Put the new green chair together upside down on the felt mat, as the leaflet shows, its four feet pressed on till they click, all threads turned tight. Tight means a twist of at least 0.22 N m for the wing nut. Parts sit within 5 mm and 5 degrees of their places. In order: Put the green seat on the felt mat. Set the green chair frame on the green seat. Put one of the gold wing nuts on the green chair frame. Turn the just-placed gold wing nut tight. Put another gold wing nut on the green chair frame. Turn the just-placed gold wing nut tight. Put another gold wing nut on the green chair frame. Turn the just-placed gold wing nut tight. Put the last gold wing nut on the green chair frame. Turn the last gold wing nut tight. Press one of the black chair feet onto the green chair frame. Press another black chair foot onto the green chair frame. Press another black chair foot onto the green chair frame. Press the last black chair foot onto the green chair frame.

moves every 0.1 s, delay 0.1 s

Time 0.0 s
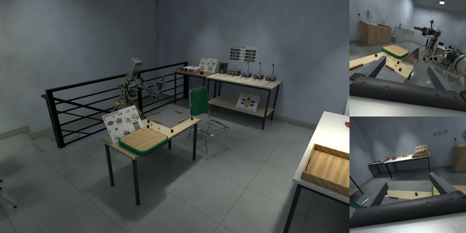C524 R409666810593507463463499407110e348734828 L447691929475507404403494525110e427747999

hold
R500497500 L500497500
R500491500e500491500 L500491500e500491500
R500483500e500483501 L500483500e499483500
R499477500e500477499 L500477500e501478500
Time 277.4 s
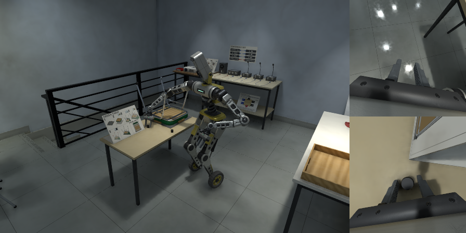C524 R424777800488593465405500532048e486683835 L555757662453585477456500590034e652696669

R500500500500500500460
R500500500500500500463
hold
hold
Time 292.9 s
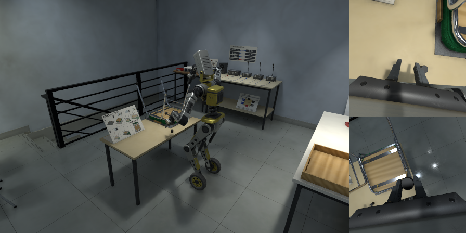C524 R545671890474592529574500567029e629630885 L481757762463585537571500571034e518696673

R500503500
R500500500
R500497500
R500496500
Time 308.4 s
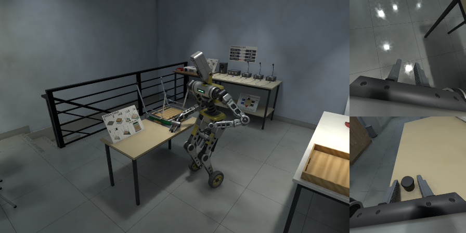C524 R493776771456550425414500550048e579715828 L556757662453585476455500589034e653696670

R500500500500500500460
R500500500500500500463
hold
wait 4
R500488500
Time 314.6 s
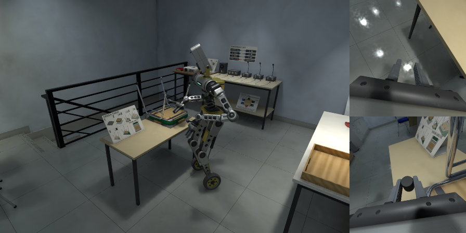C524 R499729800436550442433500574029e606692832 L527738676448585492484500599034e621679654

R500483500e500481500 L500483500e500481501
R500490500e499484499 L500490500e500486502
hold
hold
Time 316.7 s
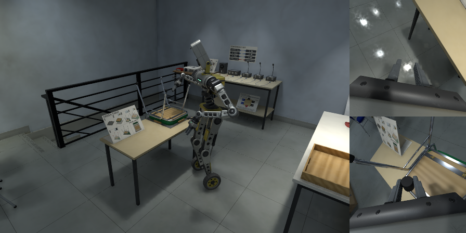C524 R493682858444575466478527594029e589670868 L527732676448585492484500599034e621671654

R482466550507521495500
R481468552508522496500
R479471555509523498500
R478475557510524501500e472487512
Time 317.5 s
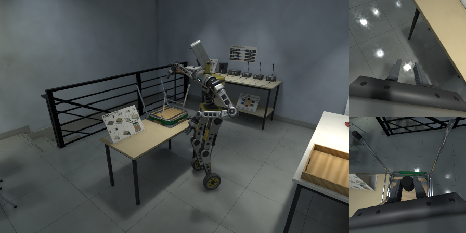C524 R475657906443579523545506589029e565654883 L527732676448585492484500599034e621671654

R483501565513522510500
R484505563513520510500
R486508559513517510500
R490510551511514509500e490495501
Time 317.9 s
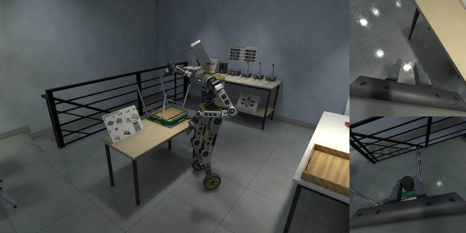C524 R467656934446564555571500570029e559651885 L527732676448585492484500599034e621671654

R494509536508510507500e493495501
R497506521506505504500e497494502
R499504509503502501500
hold
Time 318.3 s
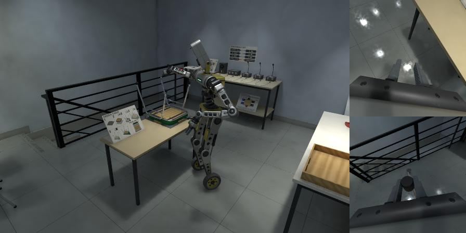C524 R463659951450551570582501558029e555648885 L527732676448585492484500599034e621671654

hold
hold
R500501500
R500502500
hold
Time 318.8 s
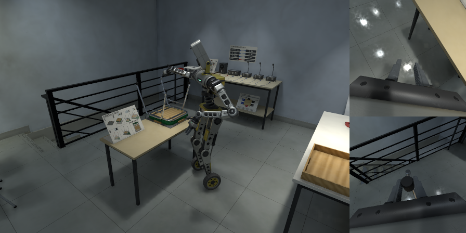C524 R463660951450550571582500557029e555648886 L527732676448585492484500599034e621671654

hold
hold
R494502509
R488503518
R484503522
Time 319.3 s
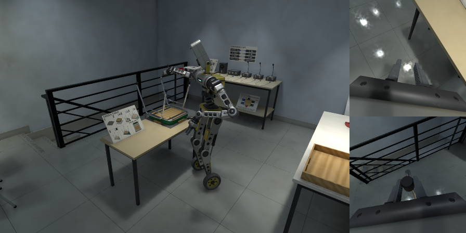C524 R462660953450550571582500557029e554647886 L527732676448585492484500599034e621671654

R484504522
R485505521
R487506518
R492508512
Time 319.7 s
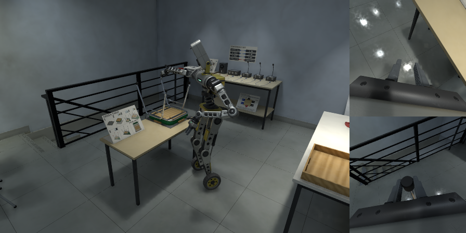C524 R455662963450550571582500557029e544639886 L527732676448585492484500599034e621671654

R497511506
R500513502
R500512500
R501507500
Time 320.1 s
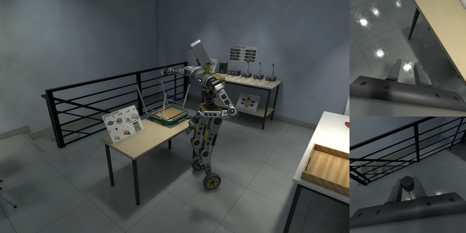C524 R453668966450550571582500557029e539635885 L527732676448585492484500599034e621671654

hold
hold
hold
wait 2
R499500500
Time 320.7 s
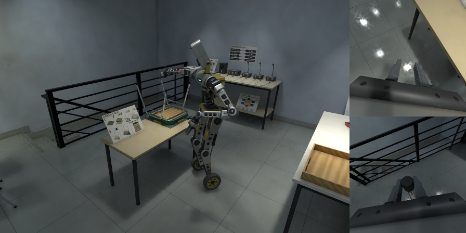C524 R453669966450550571582500557029e539635885 L527732676448585492484500599034e621671654

hold
hold
hold
R500503500
R500506500
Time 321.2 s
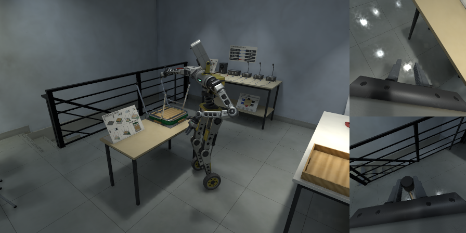C524 R453669966450550571582500557029e539635885 L527732676448585492484500599034e621671654

R500508500
R500510500500500500500
R500514500
R501517501
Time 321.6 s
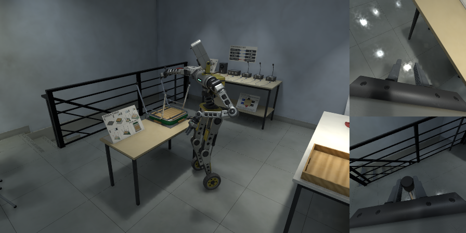C524 R453670966450549572582500557029e538634885 L527732676448585492484500599034e621671654

hold
hold
hold
R501511499
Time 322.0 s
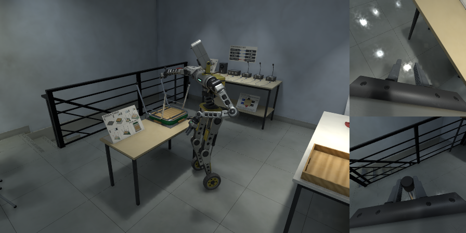C524 R453670966450547572582500557029e537633885 L528732676448585492484500599034e621671654

R501506499
R500501500
R500497500
R499496500
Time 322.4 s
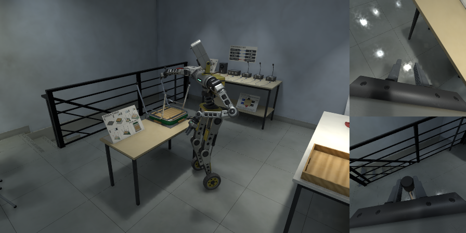C524 R453670966450549571582500557029e538635885 L527732676448585492484500599034e621671654

hold
hold
R499497500
R499498500501500501519
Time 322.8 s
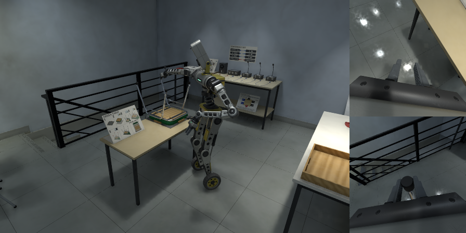C524 R453670966451551571582500557029e539635885 L527732676448585492484500599034e621671654

hold
R500499500500500500500
hold
R500499499
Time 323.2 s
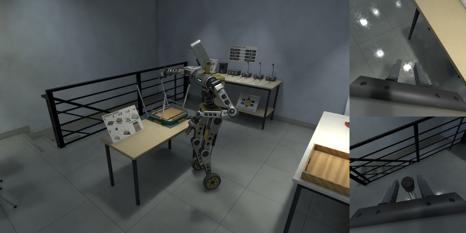C524 R453670966451550571582500557048e539635885 L527732676448585492484500599034e621671654

R502491494
R507482489
R512477484
R516476478
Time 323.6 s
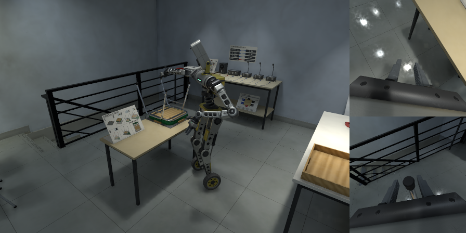C524 R454665963451550571582500557048e543639886 L527732676448585492484500599034e621671654

R521480471e530519500
R525484465
R527486462
R525488463
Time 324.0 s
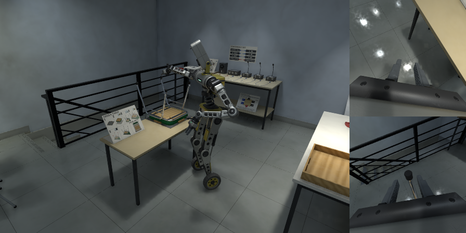C524 R463656951450550571582500557048e555648886 L527732676448585492484500599034e621671654

R519492471
R513495480
R506498490
hold
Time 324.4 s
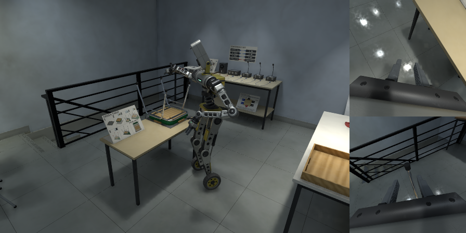C524 R473651938450550571582500557048e564654884 L527732676448585492484500599034e621671654

hold
hold
hold
hold
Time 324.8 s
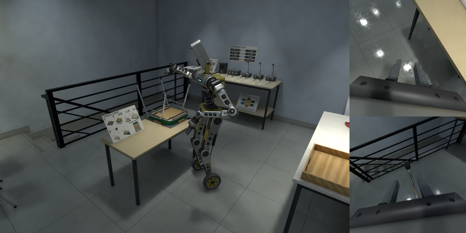C524 R473651937451550571582500557048e564654883 L527732676448585492484500599034e621671654

hold
hold
hold
hold
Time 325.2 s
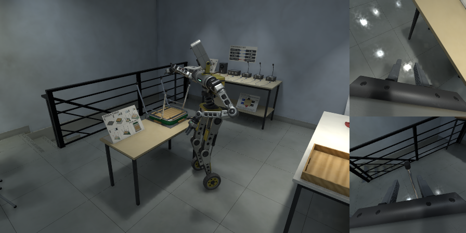C524 R473652937451550571582500557048e564654883 L527732676448585492484500599034e621671654

hold
hold
hold
hold
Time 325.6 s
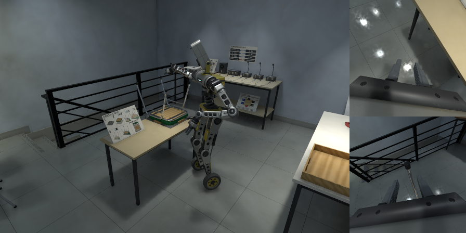C524 R473652937451550571582500557048e564654883 L527732676448585492484500599034e621671654

done
